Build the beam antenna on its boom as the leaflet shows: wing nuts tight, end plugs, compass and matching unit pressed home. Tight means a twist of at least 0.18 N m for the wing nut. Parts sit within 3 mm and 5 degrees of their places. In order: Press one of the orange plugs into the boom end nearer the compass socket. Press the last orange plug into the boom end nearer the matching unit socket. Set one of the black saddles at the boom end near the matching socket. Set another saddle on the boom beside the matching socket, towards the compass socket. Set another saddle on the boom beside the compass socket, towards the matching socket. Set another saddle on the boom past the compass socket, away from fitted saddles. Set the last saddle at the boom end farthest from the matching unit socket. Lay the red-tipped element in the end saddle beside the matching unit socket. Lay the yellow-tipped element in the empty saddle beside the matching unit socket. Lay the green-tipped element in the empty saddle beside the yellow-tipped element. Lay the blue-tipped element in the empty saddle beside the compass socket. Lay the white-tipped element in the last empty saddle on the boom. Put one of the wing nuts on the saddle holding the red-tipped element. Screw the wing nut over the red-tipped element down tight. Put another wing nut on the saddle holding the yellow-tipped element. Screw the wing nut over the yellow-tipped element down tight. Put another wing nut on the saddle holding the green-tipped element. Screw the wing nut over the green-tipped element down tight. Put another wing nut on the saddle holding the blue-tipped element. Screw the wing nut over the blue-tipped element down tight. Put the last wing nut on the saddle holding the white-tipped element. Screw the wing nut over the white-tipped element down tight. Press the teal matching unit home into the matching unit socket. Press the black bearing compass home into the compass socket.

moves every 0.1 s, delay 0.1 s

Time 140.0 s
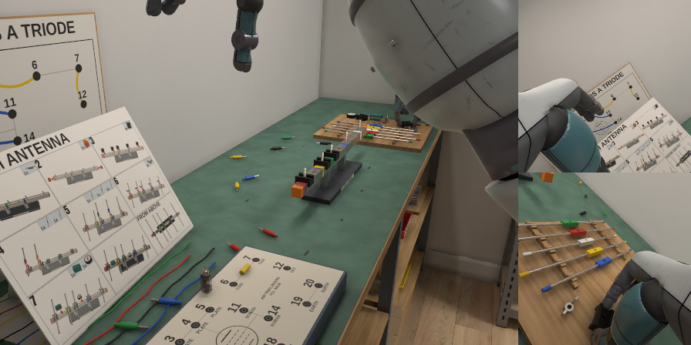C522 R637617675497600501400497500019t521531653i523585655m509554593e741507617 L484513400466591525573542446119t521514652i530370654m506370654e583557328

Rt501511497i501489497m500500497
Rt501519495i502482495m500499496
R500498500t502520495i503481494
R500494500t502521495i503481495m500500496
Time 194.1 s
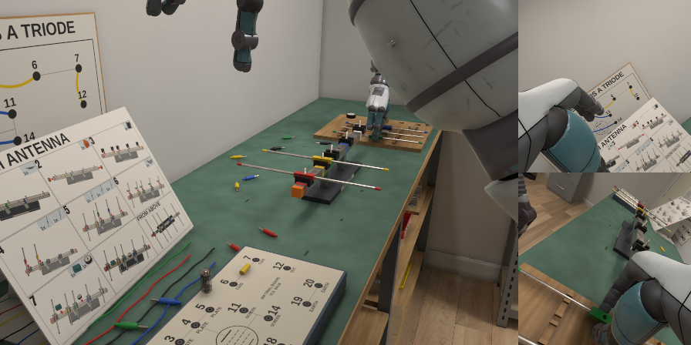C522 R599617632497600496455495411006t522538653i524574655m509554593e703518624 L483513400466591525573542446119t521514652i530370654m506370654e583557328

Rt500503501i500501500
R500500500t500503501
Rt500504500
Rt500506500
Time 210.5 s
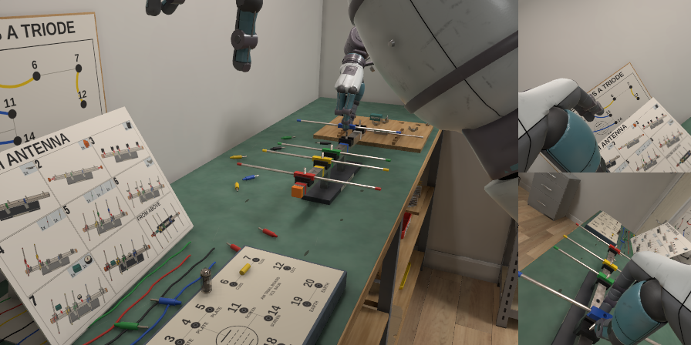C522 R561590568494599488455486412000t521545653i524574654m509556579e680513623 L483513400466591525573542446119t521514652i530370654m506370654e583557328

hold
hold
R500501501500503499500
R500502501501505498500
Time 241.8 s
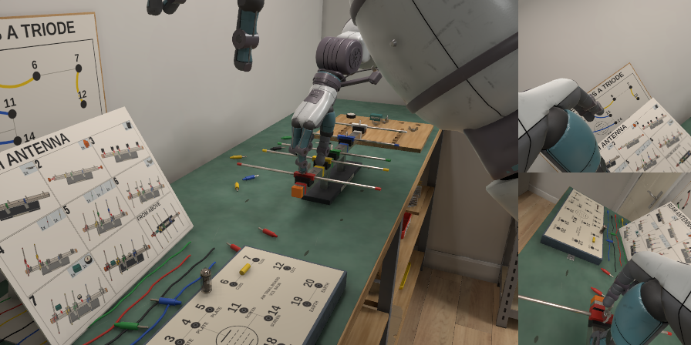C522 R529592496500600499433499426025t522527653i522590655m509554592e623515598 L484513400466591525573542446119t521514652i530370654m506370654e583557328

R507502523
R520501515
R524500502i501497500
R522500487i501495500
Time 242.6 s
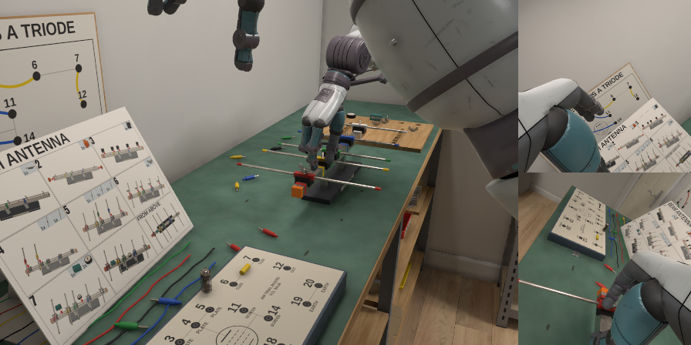C522 R535592498499600500433499426023t522527653i523585654m509554593e627514601 L484513401466591525573542446119t521514652i530370654m506370654e583557328

R478501508i499504500e492501494
R485500520i499505500e503500502
R499500525i498504500e513500510
R512499523e519498515
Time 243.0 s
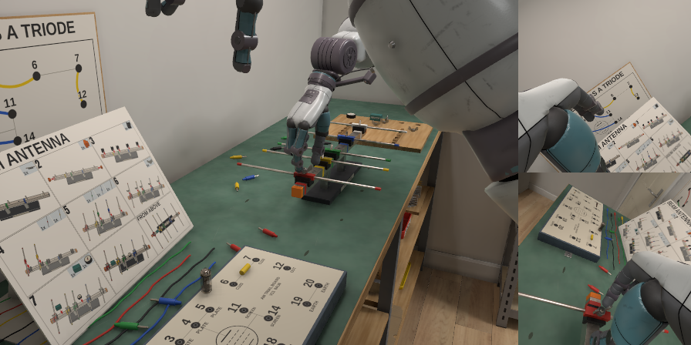C522 R527593499500600500433500426025t522527653i523590654m509555593e623515598 L483513400466591525573542446119t521514652i530370654m506370654e583557328

R522501510i499499500e518499514
R525501497i500496500e512499509
R517500483i500495500e501499500
R507501474i500495500e489501492
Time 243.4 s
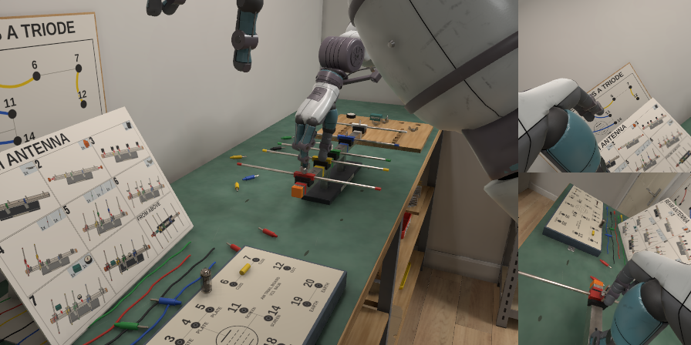C522 R533592504499600500432499426026t522527653i522593655m509555593e629514603 L483513401466591525573542446119t521514652i530370654m506370654e583557328

R492501475e482502487
R480501483e480502485
R475500498i499503500e486501489
R478500513i499504501e495500496
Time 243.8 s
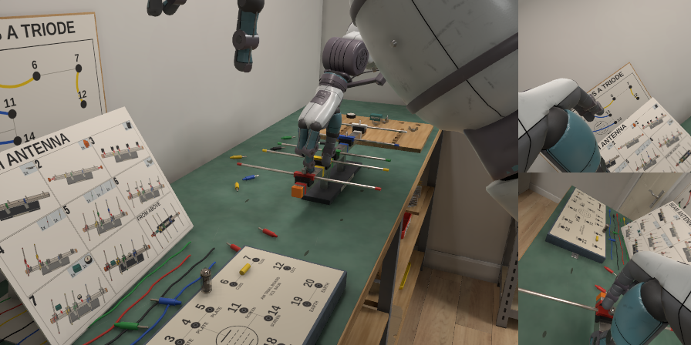C522 R532593495500600500433500426023t522527653i523585654m509555593e624515599 L484513400466591525573542446119t521514652i530370654m506370654e583557328

R491501523i499504500e507500505
R504500526i499503500e516499512
R517500519e519499515
R524501507i500498500e517499513
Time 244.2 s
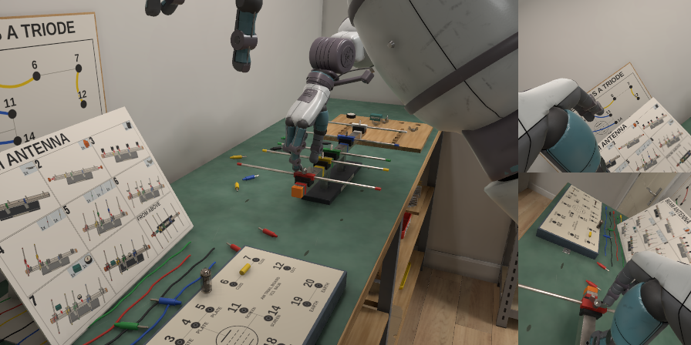C522 R527593502500600500433500426026t522527653i522592655m509555593e625514600 L483513400466591525573542446119t521514652i530370654m506370654e583557328

R522501492i500496500e508499506
R514500480i500495500e497499498
R502501474i500496499e486501490
R488501476i500499500e480502485
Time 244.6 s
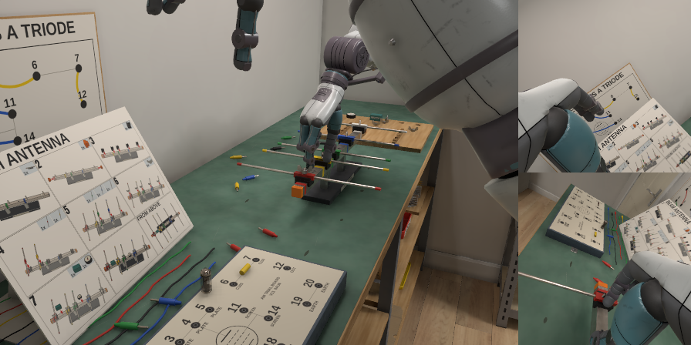C522 R535593501499600500432499426025t522527653i522589655m509555593e629514603 L484513401466591525573542446119t521514652i530370654m506370654e583557328

R478500489e482501486
R475500502e488501490
R482500517i499504500e499501499
R494500525e510500508
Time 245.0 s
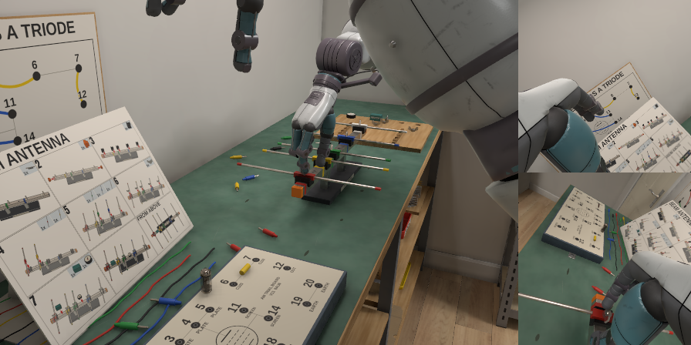C522 R528593496500600500433500426023t522527653i523586655m509555593e622515598 L483513400466591525573542446119t521514652i530370654m506370654e583557328

R509501524i499502500e517500514
R520500515e519498515
R523500501i500497500e514498510
R521500487e505499503
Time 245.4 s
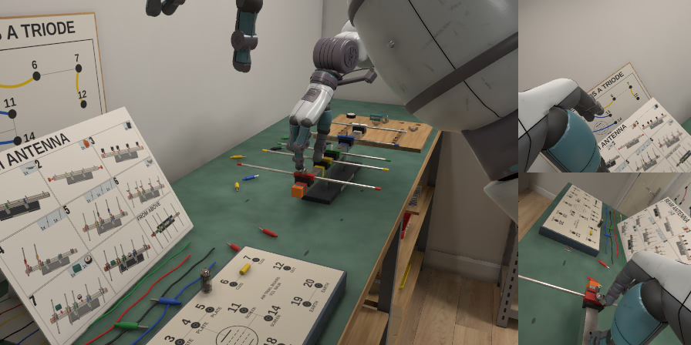C522 R530593504499600500433500426027t522527653i521594655m509555593e628514602 L483513401466591525573542446119t521514652i530370654m506370654e583557328

R509501478500495499500i500495499e492501494
R495502476500488499500i500497499e481503486
R480501484500483499500
R470501495500481500500
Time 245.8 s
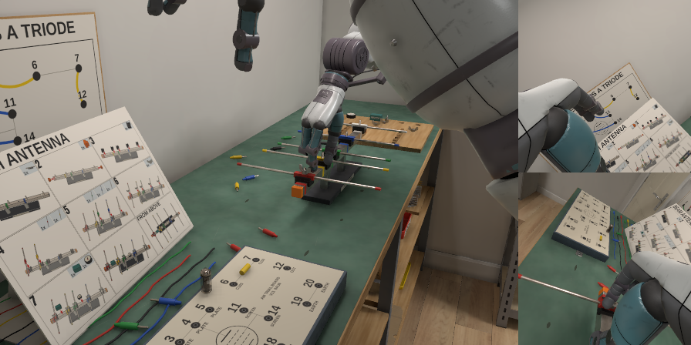C522 R534593498499600500438500421023t522527653i522586654m509555593e626515601 L484513401466591525573542446119t521514652i530370654m506370654e583557328

R475501502500486500500i499503500
R487499503500493500500i499504501
Ri499503501
R499499501
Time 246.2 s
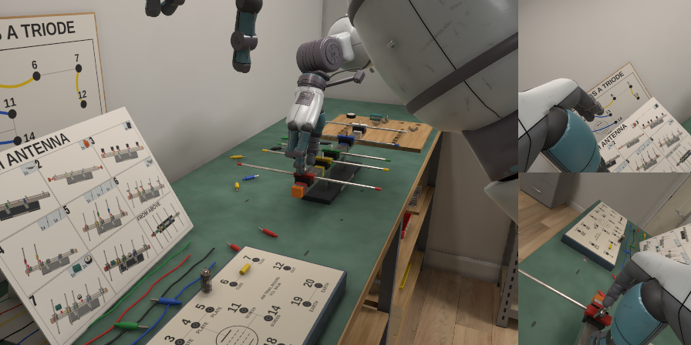C522 R526593497500600500455500411024t522527653i522589654m509555593e620518595 L483513400466591525573542446119t521514652i530370654m506370654e583557328

hold
R499501496t500504500
R499501491t499507500
R499501491t499510500
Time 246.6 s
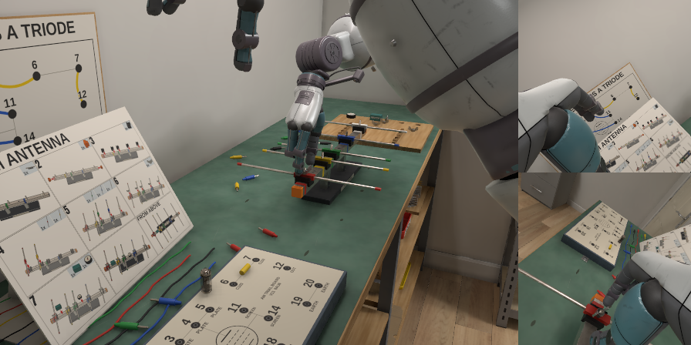C522 R526593497500600500455500411025t522528653i522591655m509555593e619518594 L484513400466591525573542446119t521514652i530370654m506370654e583557328

Rt500501500i501497499
Rt501507498i502486498m500500498
Rt500499500i500497500m499500500
Rt500502501i500497501
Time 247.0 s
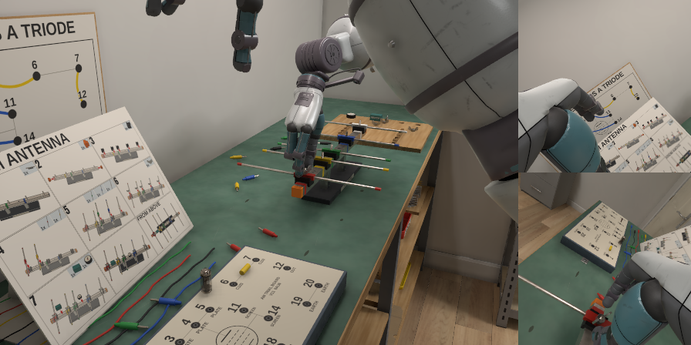C522 R525593494500600500454500411016t521534653i523586654m509555592e618518593 L483513400466591525573542446119t521514652i530370654m506370654e583557328

Rt500500501i500499501m500500501
R500500500499505500500t500503500i501495500e501494502
R500500500499512500500t500504500i501494500
R501499500500520500500i501495500e505490506
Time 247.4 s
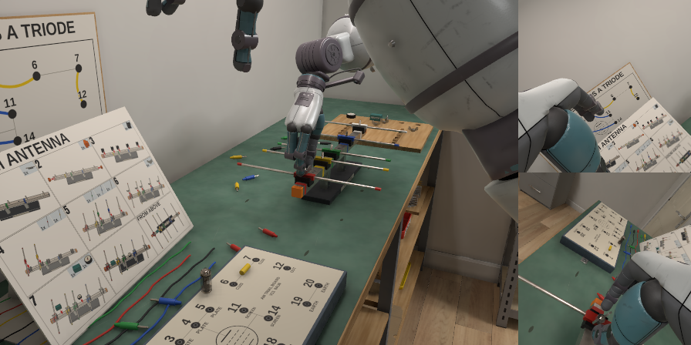C522 R525593494500600500452500412011t522537653i523582655m509554592e618517594 L483513400466591525573542446119t521514652i530370654m506370654e583557328

R501500500500526500500t500509497i501490497m500500499e506496506
R500499500500530501500t502521493i503479493m500499496
R500500501500531501500
R501500500501532500500t503519494i503482494m500500496
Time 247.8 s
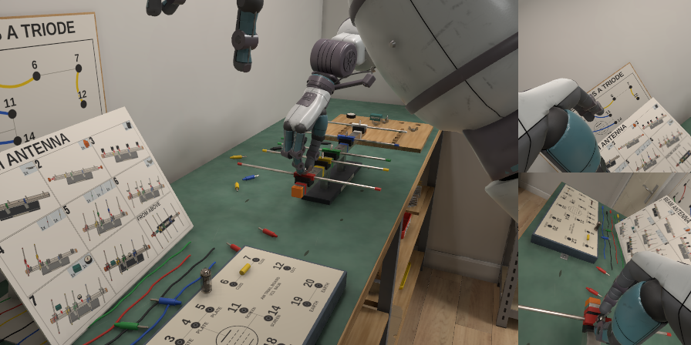C522 R526593494500600500426500433000t520545651i524573653m509554591e620515596 L484513400466591525573542446119t521514652i530370654m506370654e583557328

R501502501501535500500t504511497i502489496m500500496
R500502501501538501500t504504499i501493497m500500496
R500503501500538501500t504501500i500496498m500500496e491519488
R500503501500536500500t503497502i499500500m500500496
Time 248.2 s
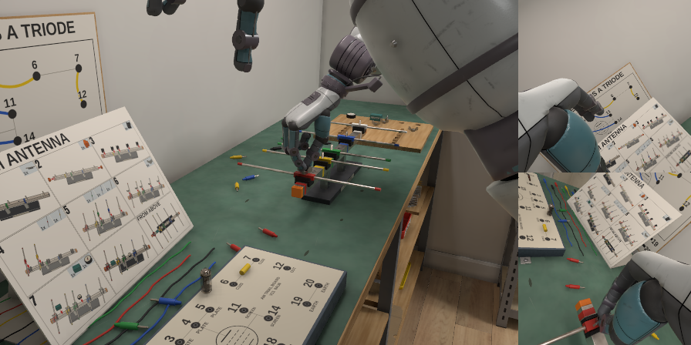C522 R526593494500600500403500475000t519554649i526567652m509554586e620520594 L484513400466591525573542446119t521514652i530370654m506370654e583557328

R500502502501533500500t504494502i499503501m500500496
R500502502502531500500t504493503i498505502m500500496
R500503502502528500500t504492503m500501498e484509480
R501503502501524500500t505491503i498506502m500501501
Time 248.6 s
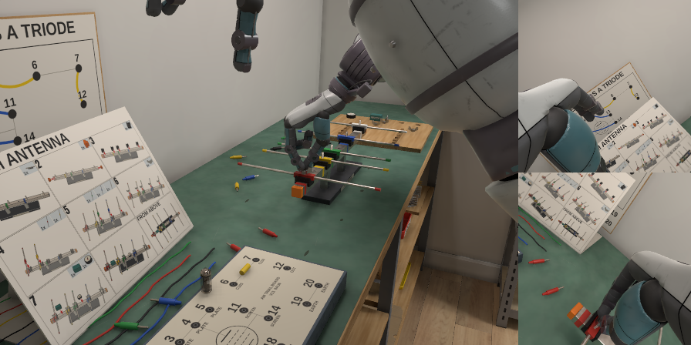C522 R526593493500600499402500522000t517553649i526566652m509554581e614527588 L483513400466591525573542446119t521514652i530370654m506370654e583557328

R501503502501521500500i498507502m500500504
R502503502501519499500t506490503i498508502m500500505
R502503502501517499500m500500505e489505486
R502503502502514499500i498509503m500500504
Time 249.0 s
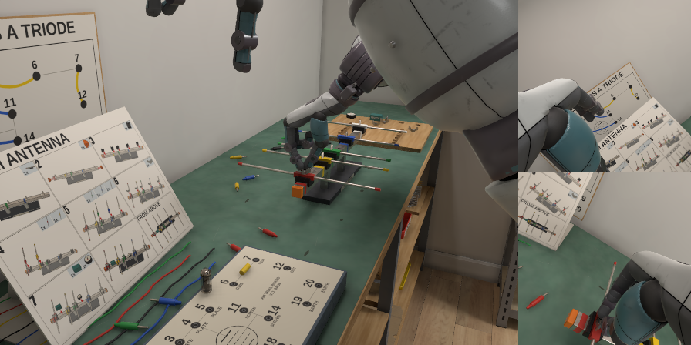C522 R525593493499600498413500550000t515552649i526565652m509554584e610530581 L483513400466591525573542446119t521514652i530370654m506370654e583557328

R502503502502509499500t507490504m500500503
Rm500500503
hold
Rm500500502
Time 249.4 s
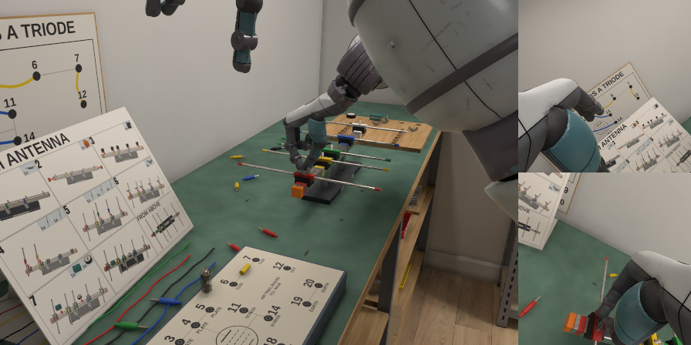C522 R525593493500600500420500561000t514551649i526565652m509554588e607530578 L483513400466591525573542446119t521514652i530370654m506370654e583557328

R503503502500502500500
R503503502500506500500
R503503502500511499500m500500501
R503503502501514499500
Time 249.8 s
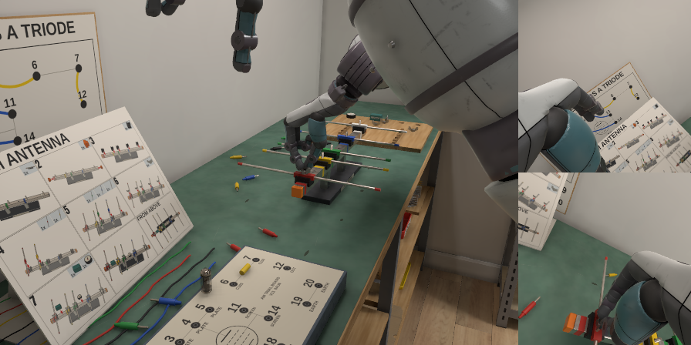C522 R525593493499600499422500563000t514551649i526565652m509554590e607531577 L483513400466591525573542446119t521514652i530370654m506370654e583557328

R503503502501514499500
R503503502501510499500
hold
hold
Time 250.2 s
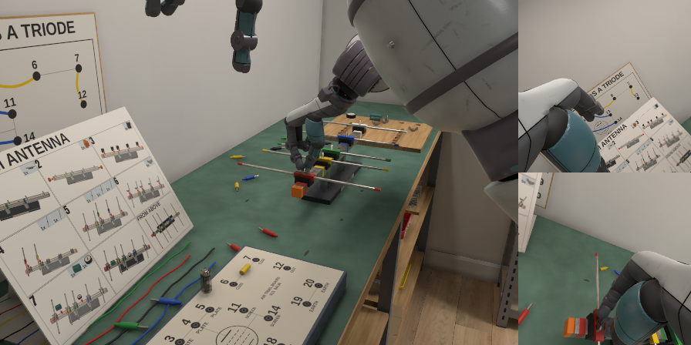C522 R525593493500600499433500574000t513551649i526565652m509554591e604534573 L483513400466591525573542446119t521514652i530370654m506370654e583557328

R501500501500500500500
hold
hold
hold
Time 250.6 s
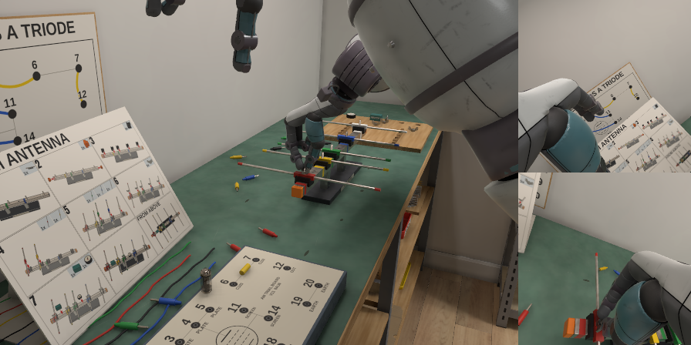C522 R525593493499600499433500574000t513551650i526565652m509554591e604534573 L483513400466591525573542446119t521514652i530370654m506370654e583557328

R500500500500500500500
hold
hold
hold
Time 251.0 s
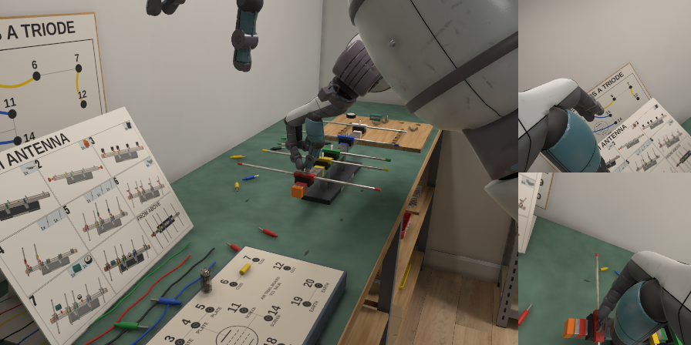C522 R525592493499600499433500574000t513551650i526565652m509554591e605534573 L484513401466591525573542446119t521514652i530370654m506370654e583557328

hold
R502502501501499499500t509489504i498511503
R503503501501497499500t508484504i497517503m500500501
R503503501501491499500t507478504i496522503m500500502
R503502501500486500500t507475504i496524503
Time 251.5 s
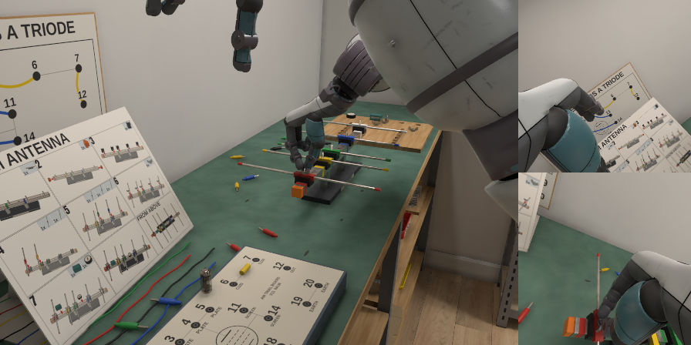C522 R525593493500600500430500571000t514551649i526567652m509554591e605533574 L483513400466591525573542446119t521514652i530370654m506370654e583557328

R503498500500485500500t508472503i497520501
R502491500500488500500t507480501i499507500e506489512
R503484506500492500500t502494500i500501500e507485514
R506483514t499502500e511487518
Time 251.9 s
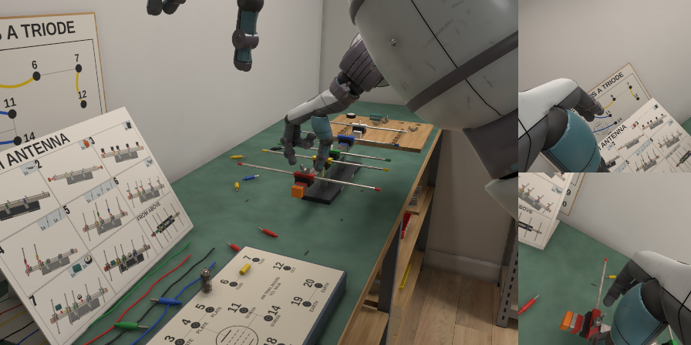C522 R526590494500600500418500557031t523522653i522592655m509554592e608530579 L484513401466591525573542446119t521514652i530370654m506370654e583557328

R513488529e520492526
R519494542499501500500t499504500e530494533
R522498550499502500500e538496537
R523499551500502500500e541495537
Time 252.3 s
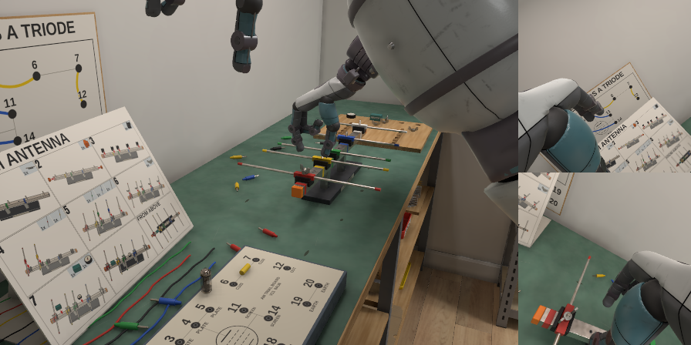C522 R532586507499600500417500556027t522525653i522590655m509554592e616526589 L483513400466591525573542446119t521514652i530370654m506370654e583557328

R524501551e543495535
R524502551500501499500e545494534
R523500552500502500500e547493531
R523501552500502500500e548493529
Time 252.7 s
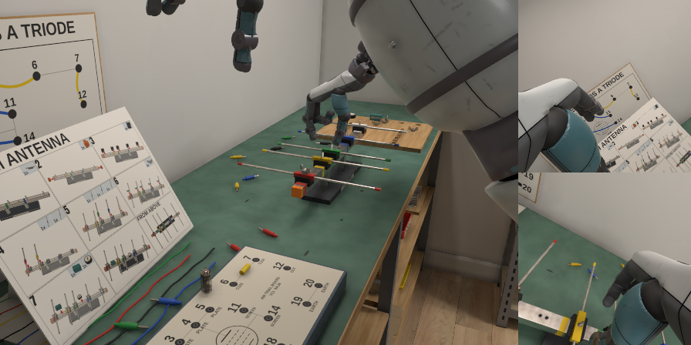C522 R542586529499600500418500557026t522526653i522590655m509554592e634524604 L483513400466591525573542446119t521514652i530370654m506370654e583557328

R523500552500502500500e549493526
R524502552e550493524
R523500552501502500500e550491521
R524501552e551491518
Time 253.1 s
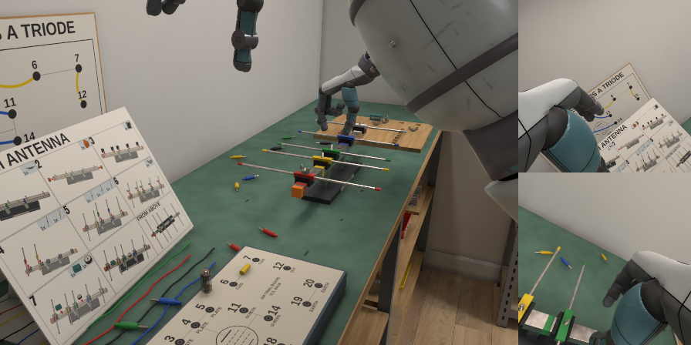C522 R551587551499600500420499559026t522526653i522590655m509554592e654521615 L484513400466591525573542446119t521514652i530370654m506370654e583557328

R523500551500502500500e552491516
R524501552e552492513
R524501552500501500500e551492511
R524500552500502500500e549491508
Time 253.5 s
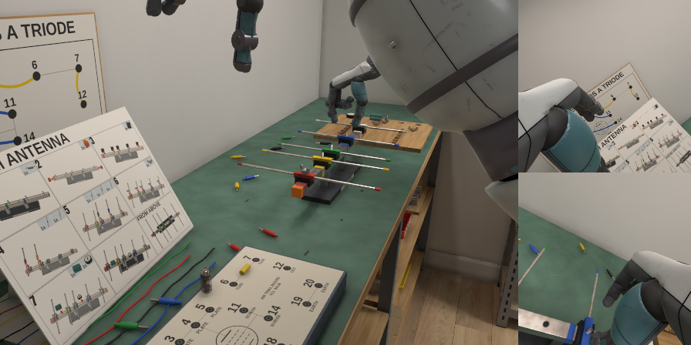C522 R562587575499600501421499561026t522526653i522590655m509554592e681517623 L483513400466591525573542446119t521514652i530370654m506370654e583557328

R523501551500502500500e548491506
R523500552e546490503
R524502552501501500500e543492501
R524501552501502501500e543491500
